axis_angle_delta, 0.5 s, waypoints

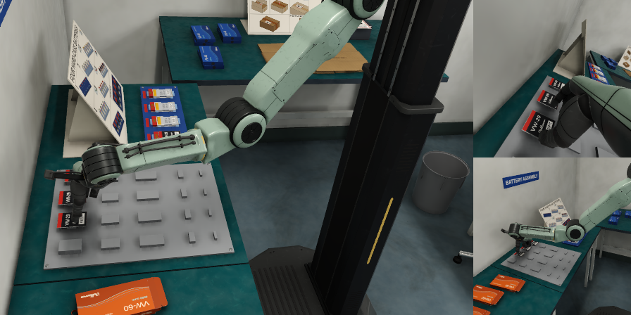R 743 85 55, 26 -1 -97, -2 -100 1, 41, tips 19 15 149, 19 97 150, 8 52 90, -13 49 80. Base. Camera 628 1054 911, -23 -77 -59, -97 21 9

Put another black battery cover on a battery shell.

position: 1.3 1.2 -1.0; rotation: 0.73 -0.53 0.43 0.4; gripper: 4.1; thumb: 0.0 0.0 0.0; index: 0.0 0.0 0.0; middle: 0.0 0.0 -0.1; ring: 0.0 0.0 0.0
base: 0.0 0.0 0.0
